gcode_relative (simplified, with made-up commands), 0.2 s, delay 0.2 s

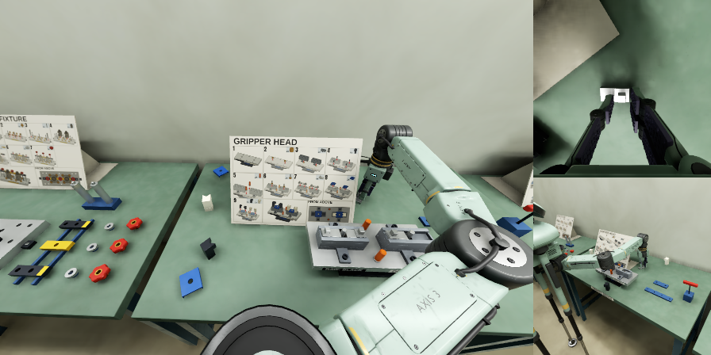R 738 -369 33, 0 0 -100, 82 -57 0, 26. Base. Head 1 41. Camera 240 2 537, 76 2 -65, 2 -100 0

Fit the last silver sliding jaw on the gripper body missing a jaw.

G91 G1 X0.0 Y0.0 Z0.0 A0.0 B0.0 C0.2 S0.3
